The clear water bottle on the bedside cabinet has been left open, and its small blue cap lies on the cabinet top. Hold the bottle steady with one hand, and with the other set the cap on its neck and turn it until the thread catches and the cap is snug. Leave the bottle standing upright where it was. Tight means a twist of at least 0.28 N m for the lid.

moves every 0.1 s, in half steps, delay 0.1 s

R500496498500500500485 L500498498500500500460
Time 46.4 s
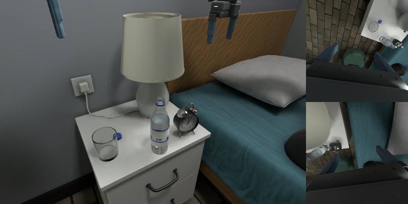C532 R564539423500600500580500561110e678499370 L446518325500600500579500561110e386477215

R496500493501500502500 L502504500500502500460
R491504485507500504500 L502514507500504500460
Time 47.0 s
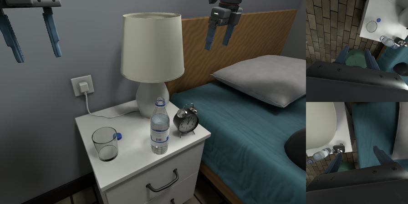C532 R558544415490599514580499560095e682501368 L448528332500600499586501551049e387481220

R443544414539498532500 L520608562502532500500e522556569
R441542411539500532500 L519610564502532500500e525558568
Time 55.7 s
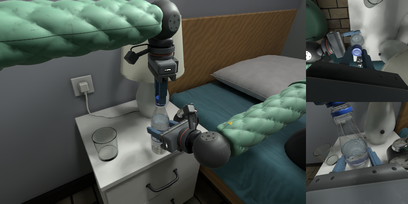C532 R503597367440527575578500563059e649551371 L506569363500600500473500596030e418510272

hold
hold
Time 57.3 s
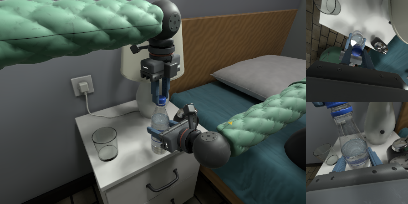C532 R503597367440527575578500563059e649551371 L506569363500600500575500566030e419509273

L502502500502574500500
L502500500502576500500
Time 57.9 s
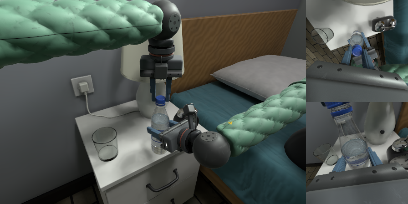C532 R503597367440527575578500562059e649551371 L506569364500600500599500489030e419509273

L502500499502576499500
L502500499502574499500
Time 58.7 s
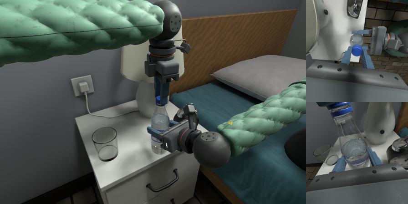C532 R503597367440527575578500562059e649551371 L506569363499600500534500406030e419508273

L502500499500576498500
L502502499500574498500
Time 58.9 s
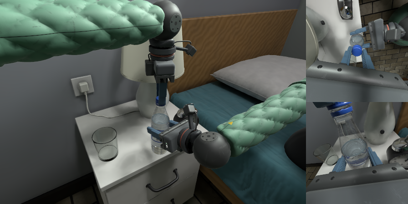C532 R503597367440527575578500562059e649551371 L506570363499600500506500400030e419508273

L503502497502572499500
L501500496502574499500
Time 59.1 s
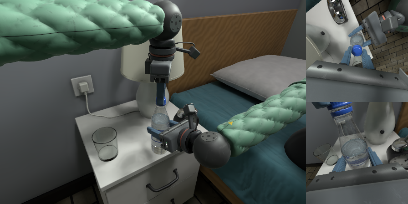C532 R503597367440527575578500562059e649551371 L506570363499600500479499402030e419507273

L501500496500576498500
L500500498500574498500
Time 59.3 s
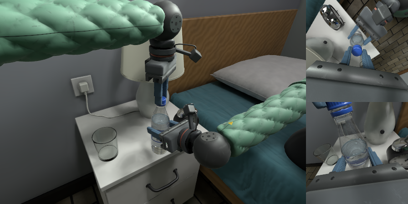C532 R503597367440527575578500562059e649551371 L506570363499600500453500412030e419507273

L502500499500574498500
L501500496500572498500
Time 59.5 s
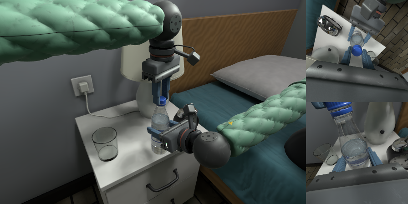C532 R503597367440528575578500562059e649551371 L506570363499600500431499428030e419507273

L501500496500564498500
L500502498500554498500
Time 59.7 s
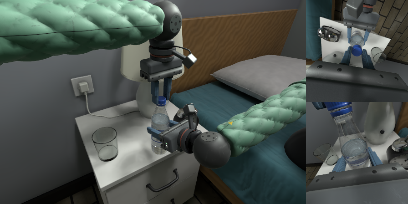C532 R503597367440527575578500562059e649551371 L506570363499600500415499448030e419507273

L500500498500540498500
L503500497500526498500
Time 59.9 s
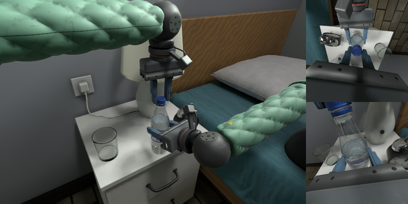C532 R503597367440528575578500562059e649551371 L506570363499600500407499464030e418507273

L503500497500518498500
L503502497500514498500
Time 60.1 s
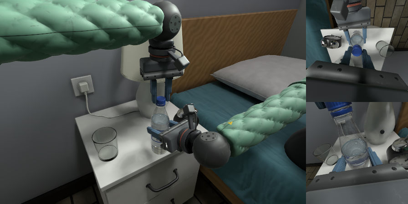C532 R503597367440527575578500562059e649551371 L506570363499600500404499472030e418507273

L501502496500510498500
L501502496500508498500
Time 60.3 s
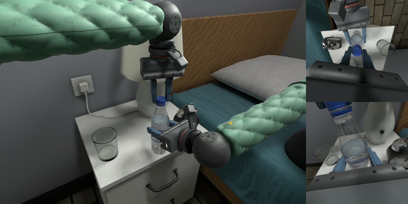C532 R503597367440527575578500562059e649551371 L506570363499600500403499476030e418507273

hold
hold
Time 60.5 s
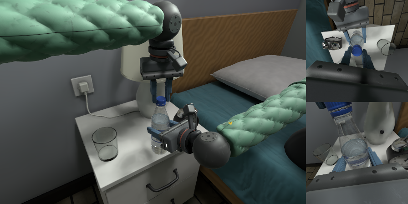C532 R503597367440528575578500562059e649552371 L506570363500600500403500478030e418507273

R499496498500498500536 L500500498500502498530
R500496498500500500500
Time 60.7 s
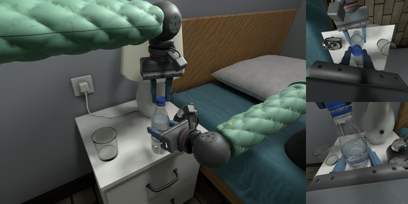C532 R503597367441528576579500562059e649552371 L506570363500600500403500478030e418507273

L501498496
R501496496 L501494496
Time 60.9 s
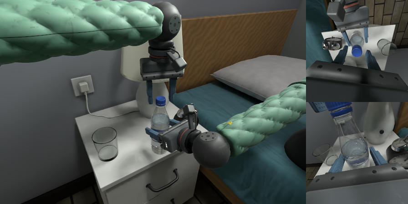C532 R503597367441528576579500562085e649552371 L506570363500600500402500478060e418507273

R501496494 L500490498
R504496491 L500484498
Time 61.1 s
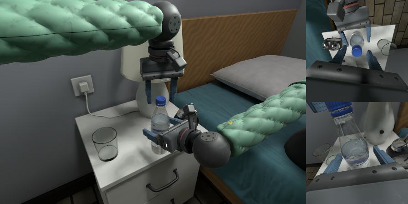C532 R503596367441528576579500562095e649552371 L506570363500600500402500478060e418507272

R513492482 L501472496
R521488472 L502458492
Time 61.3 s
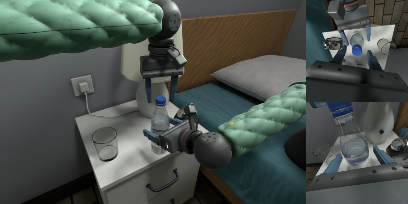C532 R504596366441528576579500562095e649552371 L506568363500600500402501478060e418507272

R530482462e517498496 L507446481
R536478453e519496497 L512438466
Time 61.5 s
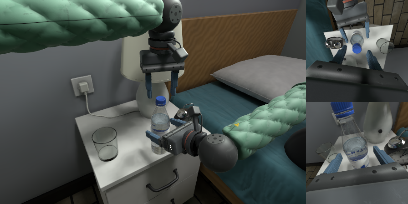C532 R507595363441528575579500562095e651552370 L507563362500600501402500479060e418505272

R537468449e520494495 L517436455
R538458447e522494495 L518440453
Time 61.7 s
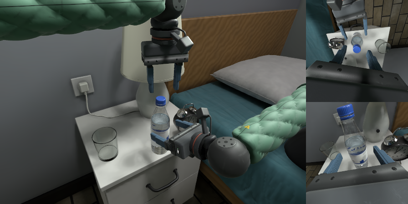C532 R511593357440528575578500562095e653551370 L508557358500600501402501479060e417502271

R537452449e521492497 L513458462498500500500
R533454457e517490498 L508476477
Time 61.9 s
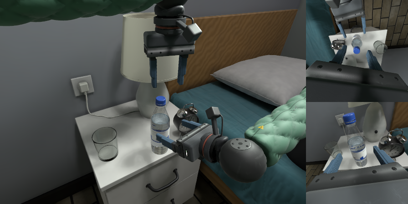C532 R515588352440528575578500562095e656551369 L510551353500600501402501479060e415498270

R522464470 L502488490
R513478482
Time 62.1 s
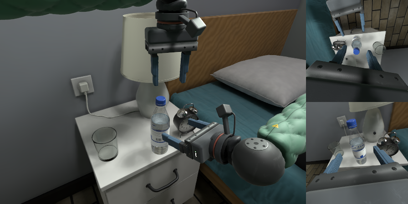C532 R519583348441528575579500562095e658550369 L511549352500600500402500478060e415497270

R504488491
R501494496
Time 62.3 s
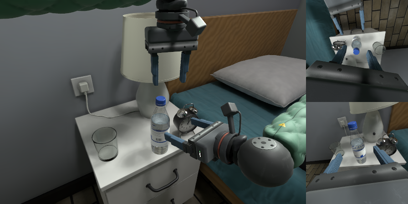C532 R520582346441528575578500562095e658549368 L511549352500600500402500478060e415497270

hold
hold
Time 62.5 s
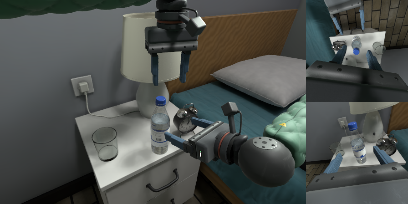C532 R520582346441528575579500562095e658549368 L511549352500600500402500479060e415497270

hold
hold
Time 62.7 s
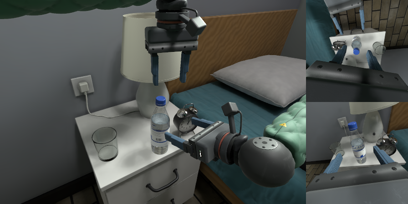C532 R520582346441528575579500562095e658549368 L511549352500600500402500479060e415497270

hold
hold
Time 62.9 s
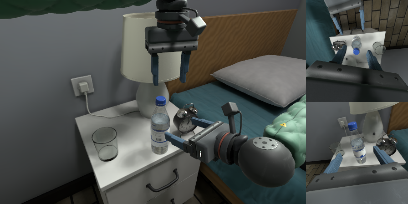C532 R520582346441528576579500562095e658549368 L511549352500600500402500479060e415497270

hold
hold
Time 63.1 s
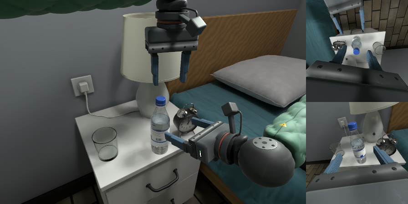C532 R520582346441528576579500562095e658549368 L511549352500600500402500479060e415497270

done
